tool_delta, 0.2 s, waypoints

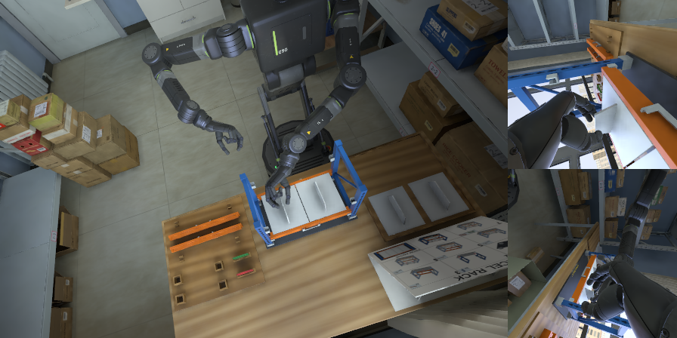R -260 893 544, 22 65 -73, 96 -1 28, 31, tips 15 24 125, 24 70 126, 6 69 125, -10 40 66, -22 39 59. L -77 934 322, 21 55 -81, 96 3 27, 24, tips 15 -27 125, 23 -66 126, 6 -66 126, -10 -40 66, -22 -39 59. Base. Camera 1069, -17 88 44, 98 19 0

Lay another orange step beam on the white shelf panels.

R500500499501501501501t500500500i500501500r500500500l500500500 L430500443501500498501t500501500i500500500m500500500r500500500l500499500 B500500500
